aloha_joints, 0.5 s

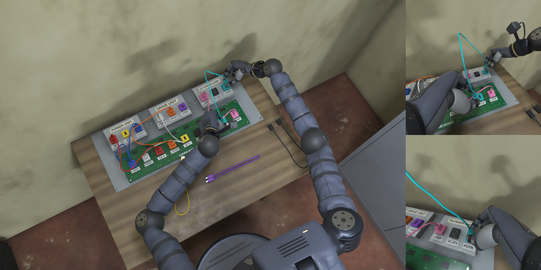R joints 64 26 -35 38 73 -59 8, 760 -258 82, -2 58 -82, 100 -5 -7, 4, tips 15 33 124, 17 58 125, 7 45 63, -10 43 56, -22 41 51. L joints 65 9 -65 90 36 -67 83, 592 -135 146, 0 -56 -83, -100 0 0, 3, tips 15 -34 124, 16 -59 125, 7 -45 63, -10 -43 56, -22 -42 51. Torso joints 663. Base. Camera 152 223 1489, 30 -19 -94, -47 -88 3
[1.131, 0.161, -1.140, 1.563, 0.633, -1.177, 1.455, 0.03, 0.015, -0.034, 0.124, 0.016, -0.059, 0.125, 0.007, -0.045, 0.063, -0.010, -0.043, 0.056, -0.022, -0.042, 0.051, 1.123, 0.449, -0.610, 0.672, 1.276, -1.037, 0.136, 0.04, 0.015, 0.033, 0.124, 0.017, 0.058, 0.125, 0.007, 0.045, 0.063, -0.010, 0.043, 0.056, -0.022, 0.041, 0.051, 0.663, 0.000, 0.000, 0.000]

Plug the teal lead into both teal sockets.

[1.130, 0.161, -1.140, 1.563, 0.633, -1.177, 1.455, 0.00, 0.020, -0.069, 0.107, 0.023, -0.027, 0.107, 0.007, -0.045, 0.063, -0.010, -0.043, 0.056, -0.021, -0.041, 0.051, 1.117, 0.446, -0.604, 0.657, 1.284, -1.034, 0.108, 0.00, 0.021, 0.063, 0.111, 0.022, 0.030, 0.111, 0.007, 0.045, 0.063, -0.011, 0.042, 0.056, -0.021, 0.041, 0.051, 0.663, 0.000, 0.000, 0.000]
